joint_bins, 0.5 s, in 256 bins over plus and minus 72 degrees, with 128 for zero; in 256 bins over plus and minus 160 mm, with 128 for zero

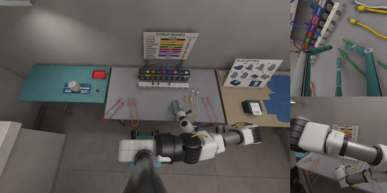R joints 48 77 -123 122 -49 -55 -54, 397 -295 55, 79 8 -60, -60 -5 -80, 50, tips 0 -32 200, 27 15 199, -27 16 200. Torso joints 519. Base. Head 0 68. Camera 29 -11 1169, 37 1 -93, 0 -100 -1

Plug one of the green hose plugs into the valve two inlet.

128 125 128 125 129 130 128 67 128 131 128 126 127 128 130 126 128 128 128 128 128 128 128
